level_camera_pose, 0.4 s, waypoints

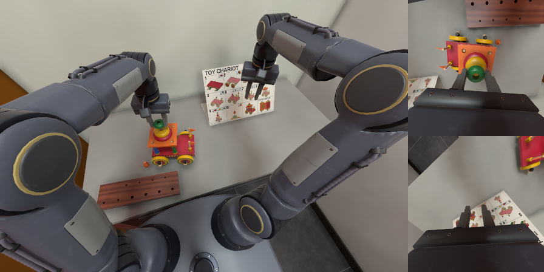R 184 397 463, 0 100 0, -98 0 21, 26. L -170 444 365, -1 100 0, -100 -1 -6, 41. Base. Camera 669, 0 82 57, 100 0 0
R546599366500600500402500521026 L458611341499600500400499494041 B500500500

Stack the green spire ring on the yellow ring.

R546599366500600500402501520026 L458614341499600499400499494029
